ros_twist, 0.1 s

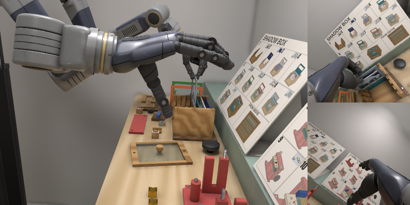R 527 -404 293, 70 12 -71, 70 12 71, 96, tips 15 -12 123, 21 106 124, 4 106 125, -13 107 122, -28 104 102. L 580 96 203, 12 2 -99, -99 0 -12, 0, tips 15 -39 124, 24 -52 126, 6 -52 125, -10 -43 56, -22 -41 51. Base. Camera 484 -836 406, -4 95 -31, 100 6 3

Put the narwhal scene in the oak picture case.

right_twist: {linear: {x: 0.000, y: 0.000, z: 0.000}, angular: {x: 0.00, y: 0.00, z: 0.00}}
right_gripper: {position: 0.096}
right_thumb: {thumb_x: 0.000, thumb_y: 0.000, thumb_z: 0.000}
right_index: {index_x: 0.000, index_y: 0.000, index_z: 0.000}
right_middle: {middle_x: 0.000, middle_y: 0.000, middle_z: 0.000}
right_ring: {ring_x: 0.000, ring_y: 0.000, ring_z: 0.000}
right_little: {little_x: 0.000, little_y: 0.000, little_z: 0.000}
left_twist: {linear: {x: 0.000, y: -0.004, z: -0.016}, angular: {x: 0.00, y: 0.00, z: 0.00}}
left_gripper: {position: 0.000}
left_thumb: {thumb_x: 0.000, thumb_y: 0.000, thumb_z: 0.000}
left_index: {index_x: 0.000, index_y: 0.000, index_z: 0.000}
left_middle: {middle_x: 0.000, middle_y: 0.000, middle_z: 0.000}
left_ring: {ring_x: 0.000, ring_y: 0.000, ring_z: 0.000}
left_little: {little_x: 0.000, little_y: 0.000, little_z: 0.000}
cmd_vel: {linear: {x: 0.000, y: 0.000}, angular: {z: 0.00}}
